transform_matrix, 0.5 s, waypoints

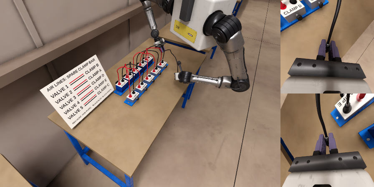R -44 -369 102, -22 57 -79, 97 4 -25, 12. L 42 -10 94, -32 -75 -58, -93 36 6, 12. Base. Camera 772 719 885, -33 -62 -71, -89 46 1
right matrix: 0.110 0.968 -0.224 -0.044 0.819 0.040 0.573 -0.369 0.563 -0.246 -0.789 0.102; gripper: 0.012
left matrix: -0.160 -0.933 -0.323 0.042 -0.557 0.355 -0.751 -0.010 0.815 0.060 -0.577 0.094; gripper: 0.012
base: 0.000 0.000 0.000

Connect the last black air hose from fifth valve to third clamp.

right matrix: 0.017 0.904 -0.426 0.022 0.490 0.364 0.792 -0.417 0.872 -0.222 -0.437 0.136; gripper: 0.000
left matrix: -0.014 -0.997 0.071 0.098 -0.230 -0.066 -0.971 -0.125 0.973 -0.030 -0.229 0.131; gripper: 0.000
